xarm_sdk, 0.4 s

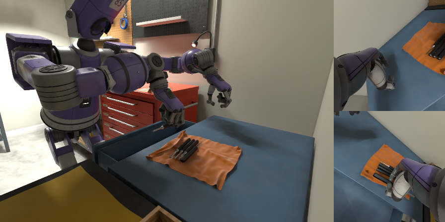R 488 84 922, -15 -1 -99, 99 6 -15, 1, tips 18 34 106, 19 57 108, 7 44 63, -10 43 56. L 559 306 963, 0 0 -100, -99 14 0, 15, tips 17 -25 106, 17 -68 108, 7 -44 75, -10 -40 66. Base. Camera 865 -380 1156, -62 73 -28, 76 65 1
right.set_servo_cartesian([487.7, 84.3, 922.5, -171.5, 0.0, 93.7])
right.set_gripper_position(12)
right.move_thumb(17.6, 34.1, 106.1)
right.move_index(18.6, 56.5, 108.2)
right.move_middle(6.7, 44.4, 63.1)
right.move_ring(-9.9, 43.4, 55.8)
left.set_servo_cartesian([559.2, 305.6, 962.5, 179.9, 0.1, -98.0])
left.set_gripper_position(137)
left.move_thumb(17.3, -25.4, 106.5)
left.move_index(17.2, -68.1, 107.6)
left.move_middle(6.6, -43.6, 74.7)
left.move_ring(-9.9, -39.9, 66.1)
base.move(0.0, 0.0, 0.0)

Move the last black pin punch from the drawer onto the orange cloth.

right.set_servo_cartesian([563.1, 91.2, 900.4, -179.4, 0.2, 86.7])
right.set_gripper_position(0)
right.move_thumb(18.1, 42.1, 101.8)
right.move_index(20.5, 46.9, 102.3)
left.set_servo_cartesian([559.1, 306.0, 962.6, 179.9, 0.0, -98.0])
left.set_gripper_position(141)
left.move_thumb(17.2, -25.2, 106.5)
left.move_index(17.2, -68.0, 107.6)
left.move_middle(6.6, -43.6, 74.8)
left.move_ring(-9.9, -39.8, 65.9)
base.move(0.2, 0.1, 0.0)
